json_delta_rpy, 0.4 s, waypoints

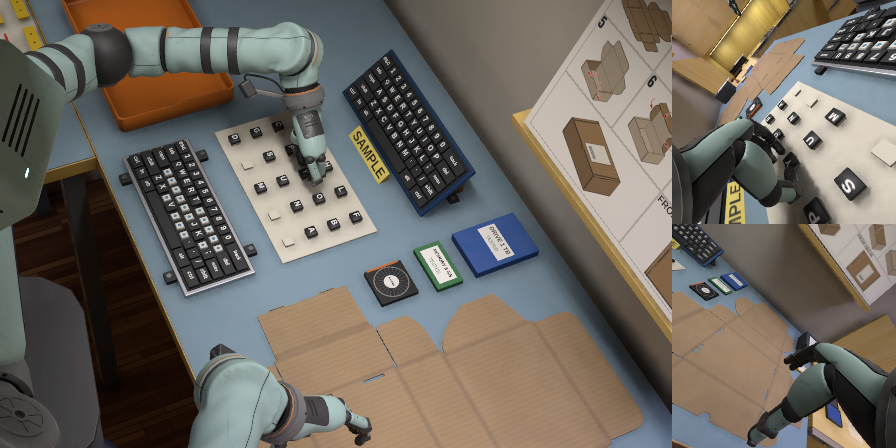R 445 -260 203, 0 0 -100, 100 0 0, 81, tips 13 -10 103, 18 89 104, 3 90 105. L 579 276 12, 0 0 -100, -18 98 0, 12, tips 14 -22 90, 14 -56 92, 5 -37 62. Base. Camera 238 -795 1393, 21 56 -80, 96 -26 7

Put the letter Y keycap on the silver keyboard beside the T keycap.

{"right": {"position": {"x": 0.0, "y": 0.1, "z": -0.1}}, "left": {"position": {"x": -0.5, "y": -0.6, "z": -2.1}, "rotation": {"roll": 0.1, "pitch": -0.2, "yaw": 0.1}, "grip": 0.09, "thumb": {"thumb_x": 1.0, "thumb_y": -5.0, "thumb_z": 0.0}, "index": {"index_x": 1.0, "index_y": 5.0, "index_z": 0.0}, "middle": {"middle_x": 0.0, "middle_y": 0.6, "middle_z": -0.3}}, "base": {"forward": 0.0, "left": -0.1, "turn_left": 0.0}}
